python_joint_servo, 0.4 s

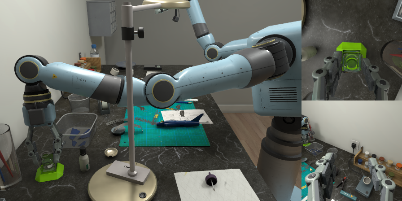R joints 83 -4 85 59 -91 -28, 671 -5 373, 38 90 -23, 92 -38 6, 59. L joints 81 50 35 4 -110 93, 481 753 45, -18 15 -97, 65 76 -1, 35. Torso joints 170. Camera -37 1030 437, 52 -75 -40, -82 -57 0
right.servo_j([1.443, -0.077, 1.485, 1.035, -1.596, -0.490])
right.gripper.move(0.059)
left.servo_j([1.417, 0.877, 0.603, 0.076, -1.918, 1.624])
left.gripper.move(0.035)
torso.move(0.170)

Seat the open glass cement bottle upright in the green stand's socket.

left.servo_j([1.414, 0.844, 0.593, -0.017, -1.910, 1.625])
left.gripper.move(0.000)
